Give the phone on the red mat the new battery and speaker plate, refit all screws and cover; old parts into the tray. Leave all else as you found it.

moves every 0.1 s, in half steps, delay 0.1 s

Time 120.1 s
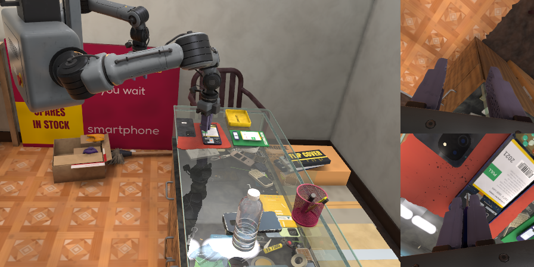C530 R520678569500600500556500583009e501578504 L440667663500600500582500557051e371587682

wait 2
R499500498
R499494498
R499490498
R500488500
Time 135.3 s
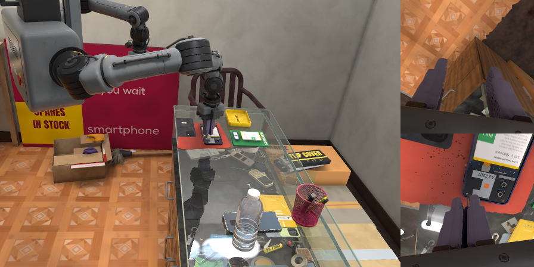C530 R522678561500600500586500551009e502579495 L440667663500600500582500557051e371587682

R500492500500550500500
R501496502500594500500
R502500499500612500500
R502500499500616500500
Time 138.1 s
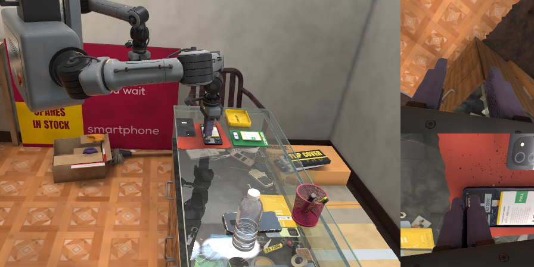C530 R522678560500600500467500594009e503586493 L440667663500600500582500557051e371587682

R499504498500432500500
R499504498500414500500
R499504498498398501500
R500504500498386501500
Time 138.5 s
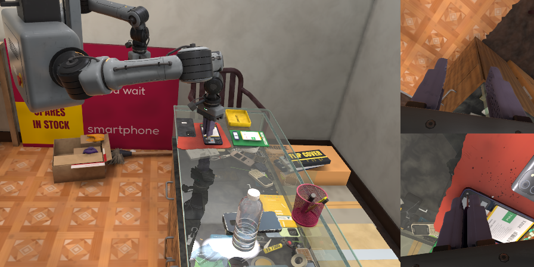C530 R522678560500600500422500563009e503584493 L440667663500600500582500557051e371587682

R500504500500382500500
R499504498500382500500e495480507
R500504500499382498500
R500504500499380498500e498494505
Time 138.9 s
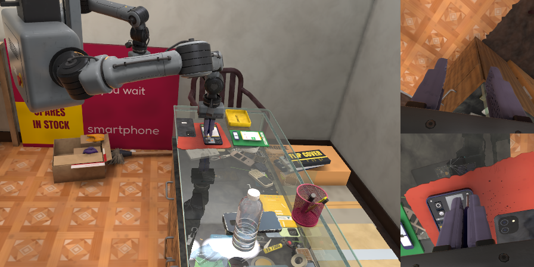C530 R523678560500600500402500480009e502581495 L440667663500600500582500557051e371587682

R500504500500380500500
R500504500500382500500e501502497
R500504500500382500500
R500504500498380501500e500500504
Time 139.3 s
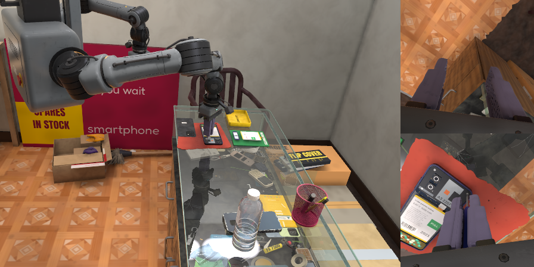C530 R523678560500600500446500416009e502579495 L440667663500600500582500557051e371587682

R498504501498380501500e502506503
R497504499500380500500
R497504499500382500500e501502497
R497504499500382500500
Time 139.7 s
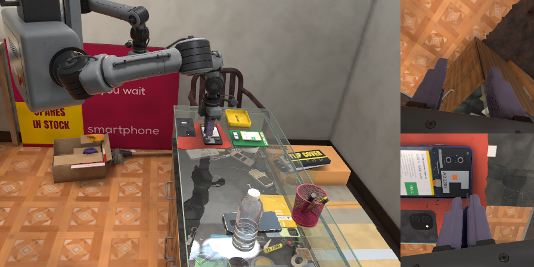C530 R523678560500600500543500410009e502579496 L440667663500600500582500557051e371587682

R497504499498380501500e502506499
R497504499498380501500
R499504498498382501500
R499504498500384500500e498496501
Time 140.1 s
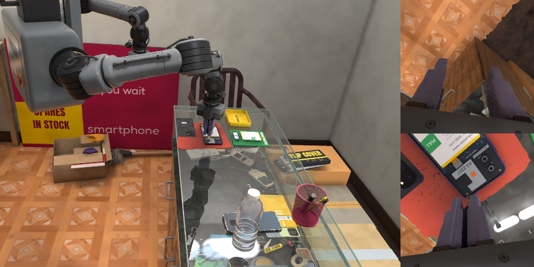C530 R523678561500600500597500477009e502579496 L440667663500600500582500557051e371587682

R499504498500392500500e502510496
R499504498500408500500
R499504498498444501500
hold
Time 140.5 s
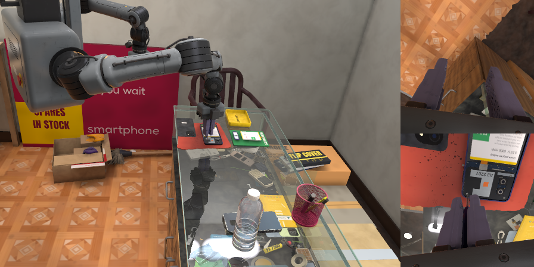C530 R522678561500600501588500548009e502579495 L440667663500600500582500557051e371587682

hold
R499504498500498500500
hold
hold
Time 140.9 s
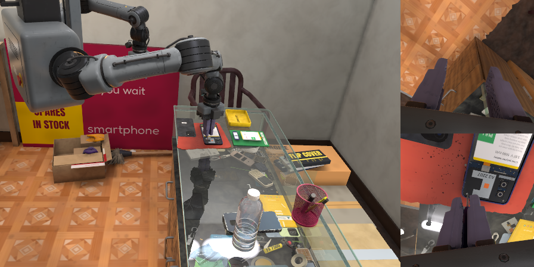C530 R522678561500600500586500551009e502579496 L440667663500600500582500557051e371587682

hold
hold
hold
R499498498
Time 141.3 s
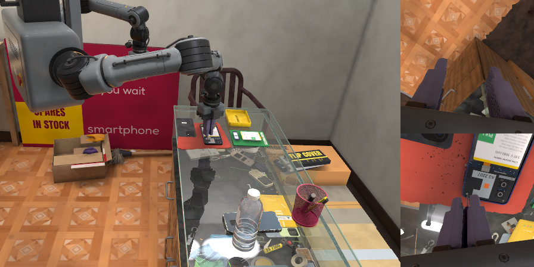C530 R522678561500600500586500551009e502579496 L440667663500600500582500557051e371587682

R499492498500508500500
R500492500500550500500
R500496500500594500500
R500500500500612500500
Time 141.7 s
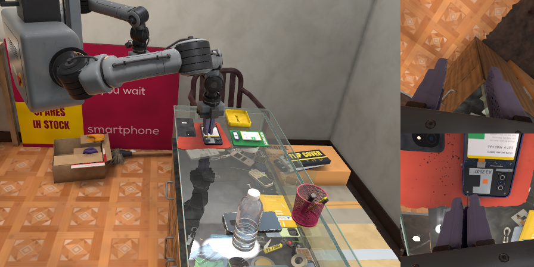C530 R522676560500600500596500527009e502579495 L440667663500600500582500557051e371587682

R502500499500616500500
R502500499500616500500e503514498
R500500500500616500500
R500500500500618500500e500500500
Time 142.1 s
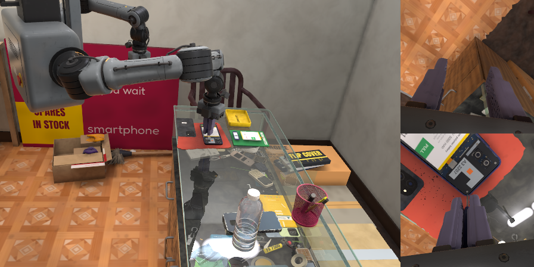C530 R523676560500600500581500442009e503584493 L440667663500600500582500557051e371587682

R502502499500618500500
R500500500499616498500e501504502
R499500498500618500500e498494501
R500498500500618500500
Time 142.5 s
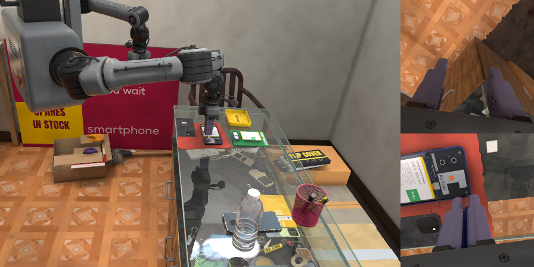C530 R523677560500600500505500400009e503585493 L440667663500600500582500557051e371587682

R499500498500616500500e500500500
R499502498500616500500e499494498
R500500500500618500500
R500500500500616500500e500498500
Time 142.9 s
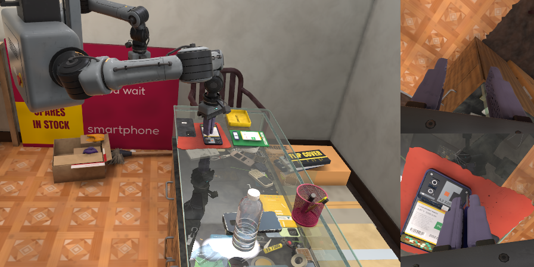C530 R523676560500600500425500434009e503584493 L440667663500600500582500557051e371587682

R500500500500616500500
R500498500500618500500e501504497
R497502499500618500500e498494501
R498500501502618499500
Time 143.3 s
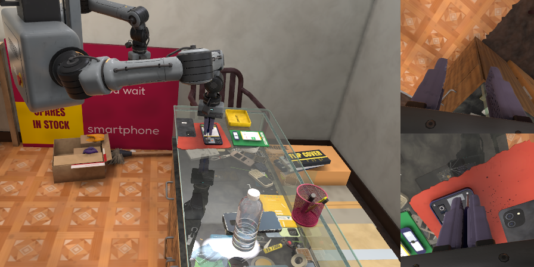C530 R522677560500600500402500518009e503585493 L440667663500600500582500557051e371587682

R499502503502616499500e502508499
R500504500500616500500e499496503
R500502500500608500500
R500502500500568500500
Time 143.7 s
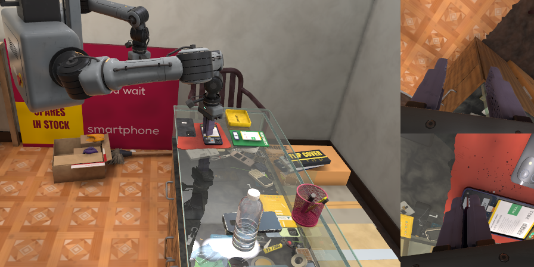C530 R522677560500600500443500582009e503584493 L440667663500600500582500557051e371587682

R500504500
R500504500500504500500
R500506500500496500500
R500504500500478500500e498492501
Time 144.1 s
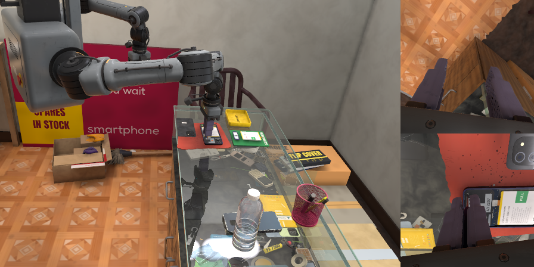C530 R522678560500600500470500595009e503586493 L440667663500600500582500557051e371587682

R500504500500456500500
R500504500500432500500
R499504498500414500500e498486504
R499504498500398500500
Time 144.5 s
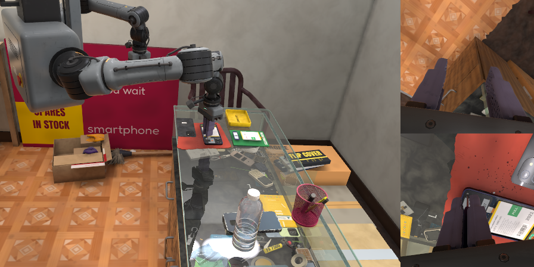C530 R522678560500600500436500576009e503584494 L440667663500600500582500557051e371587682

R500504500500386500500
R500504500500382500500
R500504500500380500500
R500504500499380498500
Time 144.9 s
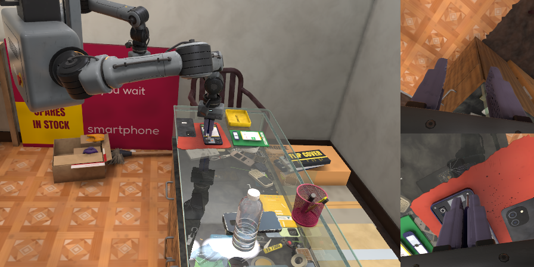C530 R523678560500600500401500513009e502581494 L440667663500600500582500557051e371586682

R500504500499380498500
R500504500498382501500e498496505
R500504500498382501500e501506502
R497504499500380500500
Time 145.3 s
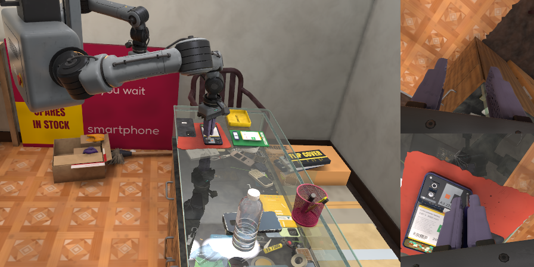C530 R523678560500600500437500423009e502579495 L440667663500600500582500557051e371587682

R497504499500380500500e500498500
R497504499500382500500e503506501
R498504501498382501500
R498504501498380501500e501504502
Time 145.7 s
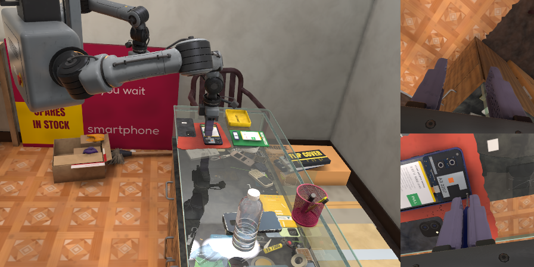C530 R523678560500600500521500402009e502579495 L440667663500600500582500557051e371586682

R497504499500380500500
R497504499500382500500e501504497
R497504499498382501500
R497504499498380501500e499498503
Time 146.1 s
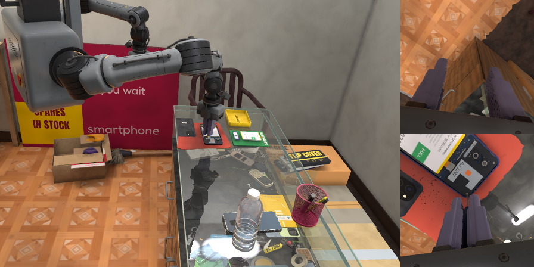C530 R523678560501600500584499446009e502579495 L440667663500600500582500557051e371587682

R497504499501380502500
R499504498501380502500e502506499
R499504498498384501500
R497504499498394501500e502506499
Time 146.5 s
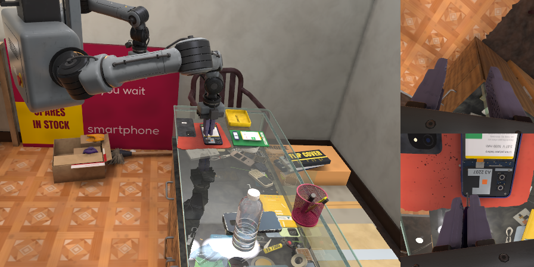C530 R523678560500600500594500533009e502579495 L440667663500600500582500557051e371587682

R497504499500408500500
R499504498500444500500
hold
hold
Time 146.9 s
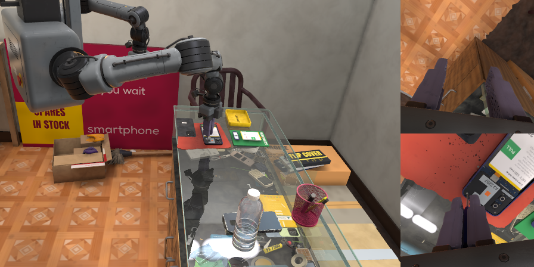C530 R522678560500600500556500583009e502579495 L440667663500600500582500557051e371587682

hold
hold
hold
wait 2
R499500498
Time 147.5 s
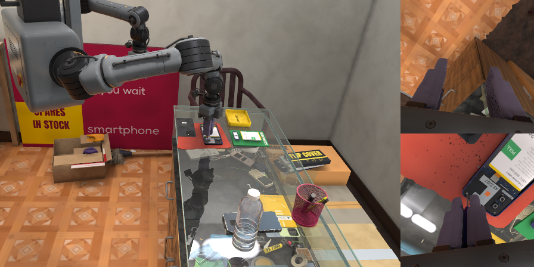C530 R522678560500600500555500583009e502579495 L440667663500600500582500557051e371587682

R497494499
R498488501
R501486502
R500492500
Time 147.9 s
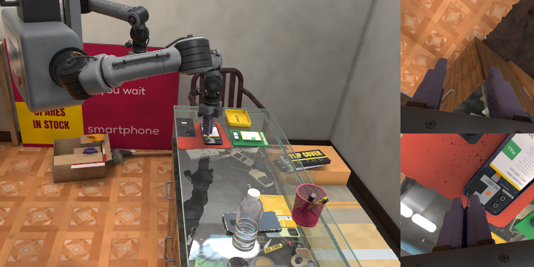C530 R522676560500600500555500583009e501578495 L440667663500600500582500557051e371587682

R498496501
R489500504
R479504507
R482510505
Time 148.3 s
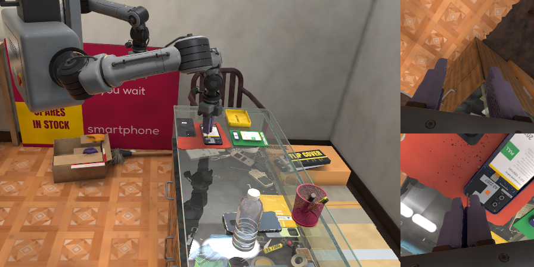C530 R521675561500600500555500583009e501578495 L440667663500600500582500557051e371587682

R492514502
R500512500
R504508500
R507504501
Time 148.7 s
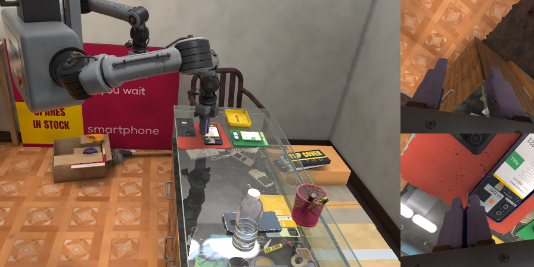C530 R519678561500600500555500583009e502579496 L440667663500600500582500557051e371587682

R508500502
R505496502
R505494502
R503486501
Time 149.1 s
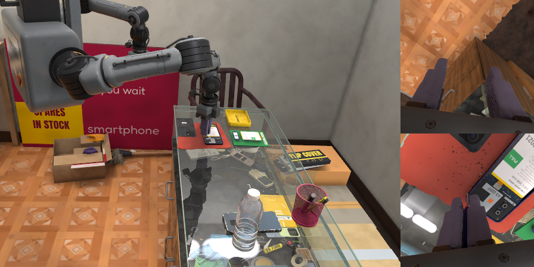C530 R520678562500600500555500583009e502579496 L440667663500600500582500557051e371587682

R500480500
R499486498
hold
hold
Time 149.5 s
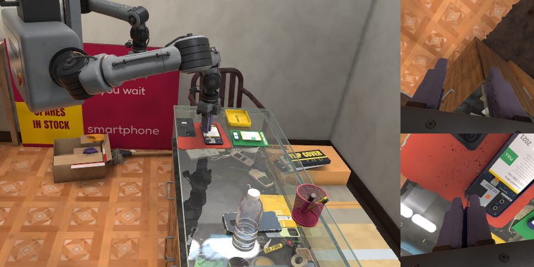C530 R521675562500600500555500583009e501577496 L440667663500600500582500557051e371587682

hold
R503500501500528500500
R507500501500560500500
R510500501500584500500
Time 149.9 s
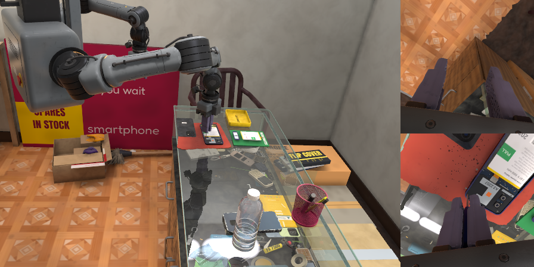C530 R521675562500600500567500574009e501578496 L440667663500600500582500557051e371587682

R512500500500602500500
R512500500500610500500
R512500500500612500500
R512500500500612500500e501504502
